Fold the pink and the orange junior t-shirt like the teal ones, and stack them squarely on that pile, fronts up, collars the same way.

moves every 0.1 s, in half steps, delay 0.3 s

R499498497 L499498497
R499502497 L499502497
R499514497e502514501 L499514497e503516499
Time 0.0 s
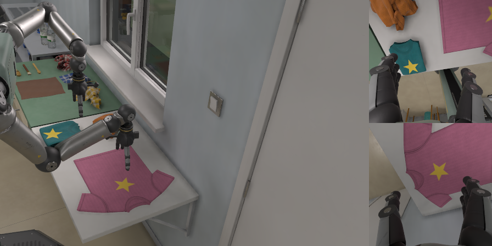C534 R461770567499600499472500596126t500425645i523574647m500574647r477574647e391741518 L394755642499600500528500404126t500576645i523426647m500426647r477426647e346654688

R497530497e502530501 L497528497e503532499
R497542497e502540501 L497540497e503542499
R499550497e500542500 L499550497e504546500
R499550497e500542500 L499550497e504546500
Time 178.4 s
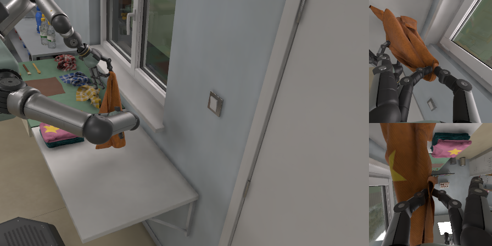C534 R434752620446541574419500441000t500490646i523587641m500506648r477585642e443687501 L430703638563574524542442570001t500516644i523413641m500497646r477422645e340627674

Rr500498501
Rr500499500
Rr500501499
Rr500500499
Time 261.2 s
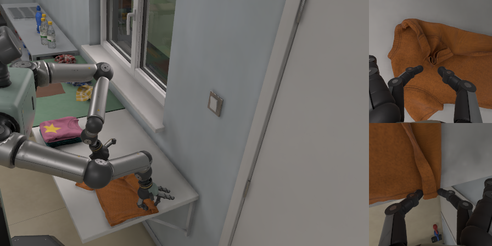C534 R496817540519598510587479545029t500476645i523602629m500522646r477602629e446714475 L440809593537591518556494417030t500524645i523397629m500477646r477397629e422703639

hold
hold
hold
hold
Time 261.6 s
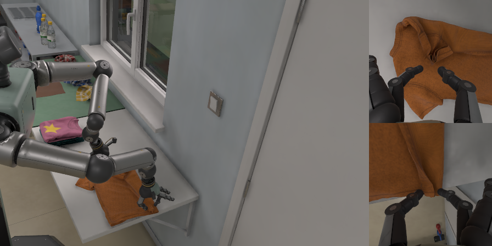C534 R495817540513599506588486545029t500476645i523602629m500522646r477602629e447714482 L439807593534593517556495417030t500524645i523397629m500477646r477397629e421701642

hold
hold
R497498497
hold
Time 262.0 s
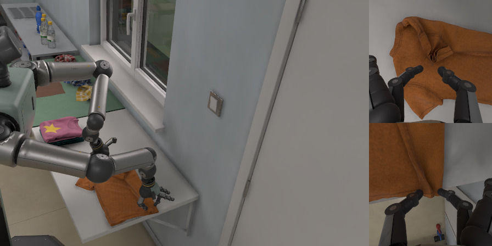C534 R495817540513599506588486545029t500476645i523602629m500522646r477602629e447714482 L439808593534593517556495417030t500524645i523397629m500477646r477397629e421701642

hold
hold
R491500497499500502500t500501500m500499500 L502496501497496501500
R484502492498502506500t500504499i500499501m500494499r500499501 L508492503497490501500
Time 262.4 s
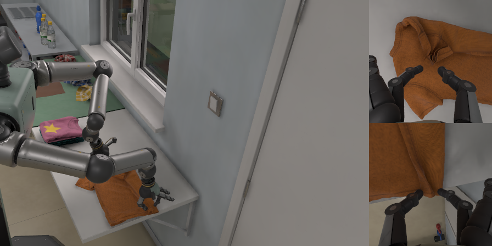C534 R495817540513599506588486545029t500476645i523602629m500522646r477602629e447714481 L439808593534593517556495417030t500524645i523397629m500477646r477397629e421701642

R477502487497502508500t500501500i500501500m500499500r500500499 L513490505495484502500
R473502486497500508500t500503499i500500501m500497499 L515488506492480504500
R469500484497498509500t500500501m500502501r500501499 L519488507492476505500
R469498484497498509500i500499501r500504496 L521490508489472507500
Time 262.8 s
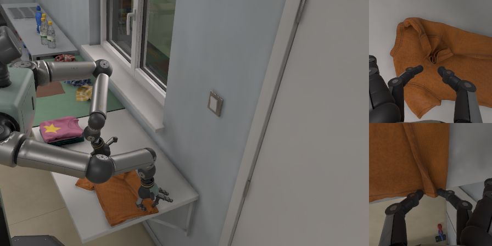C534 R493818539510599505589489544025t500477645i523602629m500520646r477602630e447714481 L440807593532593517560494420030t500524645i523397629m500477646r477397629e421701642

R473498488497500508500r500504496 L521492508487470506500
R476498489496500505500i500501499 L519492507487470506500
R477496492496496505500r500504497 L519494507487470506500
R478494490e504488500 L519494507487470506500
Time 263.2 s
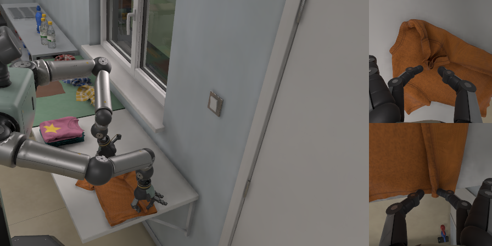C534 R487818536504600503589496546026t500477645i523602630m500521647r477600631e447714479 L445805595525596515575491434030t500524645i523397629m500477646r477397629e419699646

R476492489499492502500e502490490 L517496506486470508500e494500511
R474488488499486502500r500501499 L518496504488470508500e496500505
R479484488499478502500 L516498504490476509500e499498504
R483482489500472500500 L509500503493482508500e500502500
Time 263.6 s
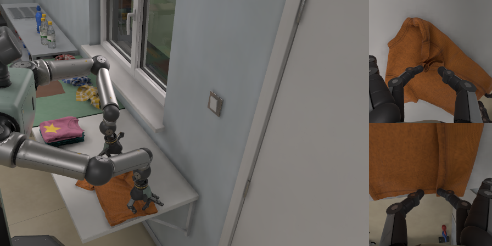C534 R483818534501600501588499548026t500477645i523601630m500521647r477602629e447713478 L449804597517598511588490453030t500524645i523397629m500477646r477397629e416699650

R484480492500468500500 L509498505495484507500
R488478493500466500500 L506498502497486508500
R485480494500466500500 L504500501497488508500
R488482493500466500500 L506500502498490506500
